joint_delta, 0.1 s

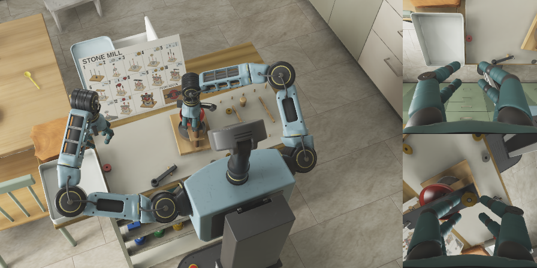R joints 128 11 -115 95 -53 74 102, 420 10 192, 0 0 -100, -85 52 0, 33, tips 19 -24 131, 19 25 131, -19 25 131, -19 -25 131. L joints 122 73 -91 103 -72 116 -55, 403 360 300, 0 -1 -100, 0 -100 1, 31, tips 19 23 131, 19 -24 131, -19 -24 131, -19 24 131. Torso joints 714. Base. Camera -532 362 1649, 51 -21 -83, -37 -93 1

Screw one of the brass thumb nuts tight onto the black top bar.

R488502514500487508425501t500500500i500500500m500500500r500500500 L500500500500500500500501t500500500i500500500m500500500r500500500 B500500500
